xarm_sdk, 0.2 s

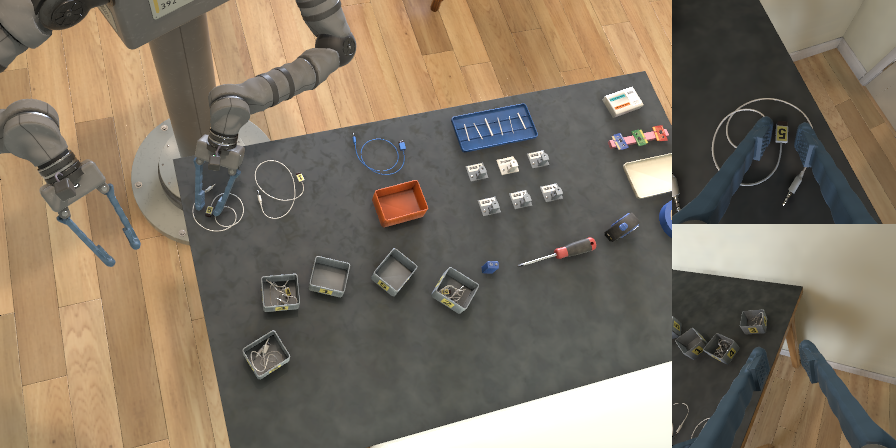R 494 -396 1098, 79 4 -61, 5 -100 0, 36. L 406 -178 819, 38 -52 -77, -81 -59 0, 27. Camera 941 -390 2226, -22 28 -93, 60 80 10
right.set_servo_cartesian([493.7, -396.0, 1098.2, 179.8, -52.1, 3.0])
right.set_gripper_position(247)
left.set_servo_cartesian([406.1, -178.1, 819.5, -179.7, -40.0, -54.3])
left.set_gripper_position(183)

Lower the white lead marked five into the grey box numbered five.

right.set_servo_cartesian([494.0, -396.4, 1097.8, 179.9, -52.1, 3.0])
left.set_servo_cartesian([406.2, -178.2, 816.5, -179.7, -40.0, -54.3])
left.set_gripper_position(0)
